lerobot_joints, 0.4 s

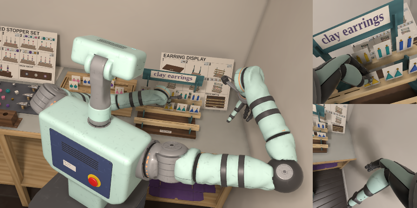R joints 77 102 -37 121 -125 128 -154, 358 -351 422, -23 13 -96, 84 -48 -26, 81, tips 13 -10 103, 18 89 104, 3 90 105. L joints 55 11 -44 83 34 -109 135, 588 -1 150, 32 -28 -90, -77 -63 -8, 0, tips 12 -31 104, 18 -42 105, 4 -46 104. Torso joints 288. Base. Camera -461 -389 1089, 69 30 -65, 49 -87 11
{"right_j1.pos": 76.8, "right_j2.pos": 102.4, "right_j3.pos": -37.2, "right_j4.pos": 121.2, "right_j5.pos": -125.2, "right_j6.pos": 128.0, "right_j7.pos": -154.3, "right_grip.pos": 100, "right_thumb_x.pos": 12.6, "right_thumb_y.pos": -10.4, "right_thumb_z.pos": 103.3, "right_index_x.pos": 17.8, "right_index_y.pos": 89.0, "right_index_z.pos": 104.3, "right_middle_x.pos": 3.4, "right_middle_y.pos": 89.6, "right_middle_z.pos": 105.3, "left_j1.pos": 55.1, "left_j2.pos": 10.5, "left_j3.pos": -43.5, "left_j4.pos": 83.1, "left_j5.pos": 34.3, "left_j6.pos": -108.8, "left_j7.pos": 135.1, "left_grip.pos": 0, "left_thumb_x.pos": 12.1, "left_thumb_y.pos": -31.2, "left_thumb_z.pos": 104.4, "left_index_x.pos": 17.9, "left_index_y.pos": -42.1, "left_index_z.pos": 105.5, "left_middle_x.pos": 3.9, "left_middle_y.pos": -45.8, "left_middle_z.pos": 104.2, "t1.pos": 288.0, "forward.pos": 0.0, "left.pos": 0.0, "turn_left.pos": 0.0}

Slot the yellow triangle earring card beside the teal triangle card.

{"right_j1.pos": 76.8, "right_j2.pos": 102.4, "right_j3.pos": -37.2, "right_j4.pos": 121.2, "right_j5.pos": -125.2, "right_j6.pos": 128.0, "right_j7.pos": -154.3, "right_grip.pos": 100, "right_thumb_x.pos": 12.6, "right_thumb_y.pos": -10.3, "right_thumb_z.pos": 103.3, "right_index_x.pos": 17.8, "right_index_y.pos": 89.0, "right_index_z.pos": 104.3, "right_middle_x.pos": 3.4, "right_middle_y.pos": 89.6, "right_middle_z.pos": 105.3, "left_j1.pos": 55.1, "left_j2.pos": 10.5, "left_j3.pos": -43.6, "left_j4.pos": 83.1, "left_j5.pos": 34.3, "left_j6.pos": -108.8, "left_j7.pos": 135.1, "left_grip.pos": 20, "left_thumb_x.pos": 12.9, "left_thumb_y.pos": -24.8, "left_thumb_z.pos": 104.4, "left_index_x.pos": 18.8, "left_index_y.pos": -55.1, "left_index_z.pos": 104.4, "left_middle_x.pos": 3.9, "left_middle_y.pos": -51.8, "left_middle_z.pos": 105.3, "t1.pos": 287.9, "forward.pos": 0.2, "left.pos": -0.2, "turn_left.pos": 0.0}
